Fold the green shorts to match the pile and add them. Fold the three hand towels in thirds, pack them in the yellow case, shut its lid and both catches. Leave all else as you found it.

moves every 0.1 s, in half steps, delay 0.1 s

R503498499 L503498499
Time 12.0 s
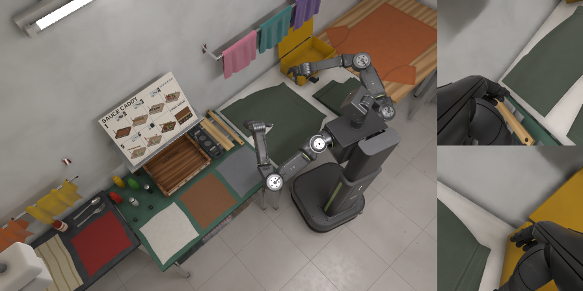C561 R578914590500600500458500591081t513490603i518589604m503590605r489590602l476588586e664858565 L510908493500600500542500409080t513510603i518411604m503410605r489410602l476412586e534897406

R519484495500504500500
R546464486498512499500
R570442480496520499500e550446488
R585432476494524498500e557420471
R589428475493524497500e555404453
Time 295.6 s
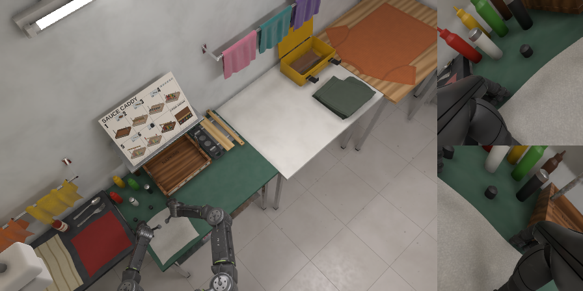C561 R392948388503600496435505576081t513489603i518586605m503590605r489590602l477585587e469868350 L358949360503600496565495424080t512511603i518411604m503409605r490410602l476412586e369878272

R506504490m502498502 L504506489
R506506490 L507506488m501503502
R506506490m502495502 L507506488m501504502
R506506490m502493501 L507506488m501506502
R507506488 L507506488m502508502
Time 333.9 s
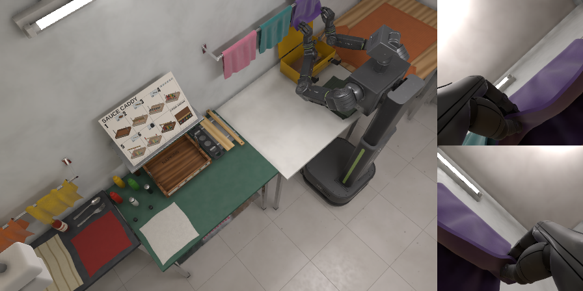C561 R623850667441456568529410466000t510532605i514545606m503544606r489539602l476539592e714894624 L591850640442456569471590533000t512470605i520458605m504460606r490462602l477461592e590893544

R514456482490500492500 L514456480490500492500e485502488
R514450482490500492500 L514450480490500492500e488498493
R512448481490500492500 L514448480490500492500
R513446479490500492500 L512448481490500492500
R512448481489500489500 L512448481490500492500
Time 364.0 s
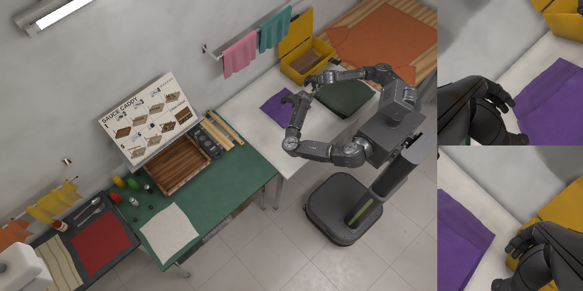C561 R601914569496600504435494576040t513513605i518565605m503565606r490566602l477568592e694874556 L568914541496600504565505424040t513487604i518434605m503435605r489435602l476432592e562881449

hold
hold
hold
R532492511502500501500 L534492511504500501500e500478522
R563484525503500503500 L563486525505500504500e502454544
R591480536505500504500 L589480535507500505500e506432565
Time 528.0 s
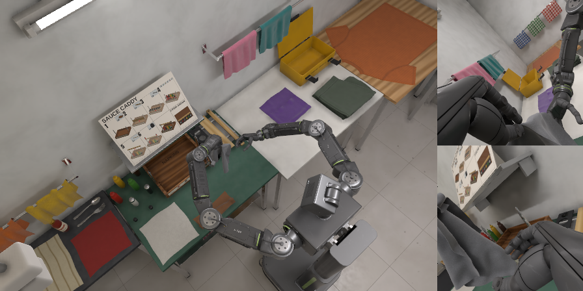C561 R493902462444518419418499557035t513516605i517563605m503564606r490564602l477565592e594857456 L469859446527588539450547427000t512475604i518463603m503464605r489462603l477460592e463844343

hold
hold
hold
hold
hold
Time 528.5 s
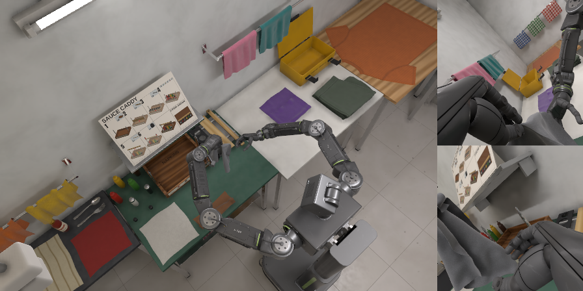C561 R493902462444518419418499557035t513516605i517563605m503564606r490564602l477565592e594857456 L469859446527588539450547427000t512475604i518463603m503464605r489462603l477460592e463844343

hold
hold
hold
hold
hold
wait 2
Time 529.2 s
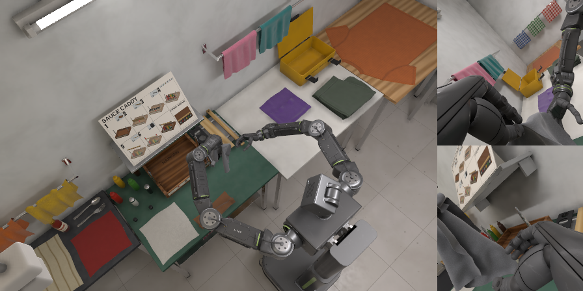C561 R493902462444518419418499557035t513516605i517563605m503564606r490564602l477565592e594857456 L469859446527588539450547427000t512475604i518463603m503464605r489462603l477460592e463844343

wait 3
R501498496
R490498487499496502500
R478498479499492502500
R469496470497488501500
R464496466497486501500
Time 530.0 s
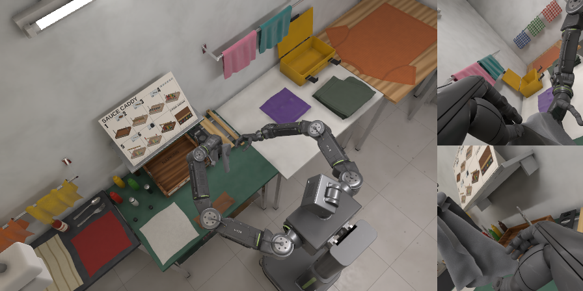C561 R491902460446517417416498554035t513516605i517563605m503564606r490564602l477565592e591858455 L469859446527588539450547427000t512475604i518463603m503464605r489462603l477460592e463844343

R465496464497486501500
R465496464497486501500
R464496466497488501500
R466496467497488501500
R477496476
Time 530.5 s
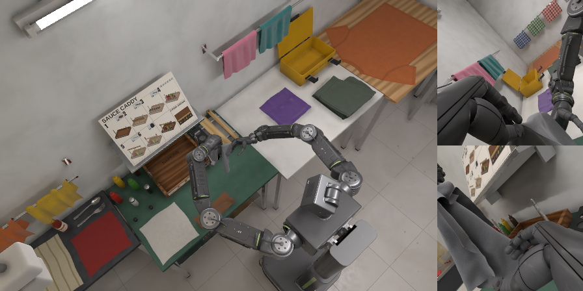C561 R484901453455515412411499546035t513516605i517563605m503564606r490564602l477565592e581861451 L469859446527588539450547427000t512475604i518463603m503464605r489462603l477460592e463844343

hold
R498496493500498500500
hold
hold
R503498499
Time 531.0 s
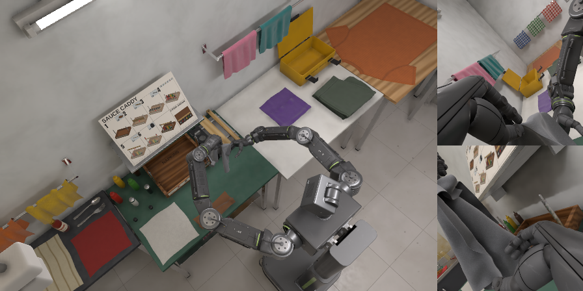C561 R481901451458514411410499543035t513516605i517563605m503564606r490564602l477565592e579861450 L469859446527588539450547427000t512475604i518463603m503464605r489462603l477460592e463844343

hold
hold
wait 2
R500500489
R495502481
R489502474
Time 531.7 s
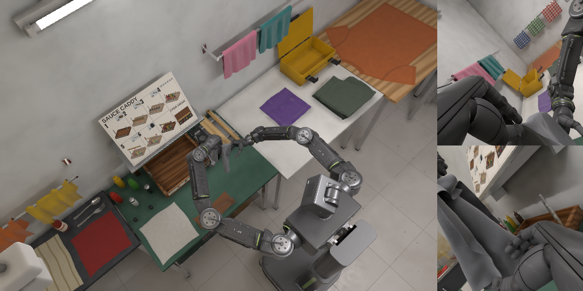C561 R481901450458515411410499543035t513516605i517563605m503564606r490564602l477565592e579861449 L469859446527588539450547427000t512475604i518463603m503464605r489462603l477460592e463844343

R488502471
R488502471
R490502472
R490502472
R490502470
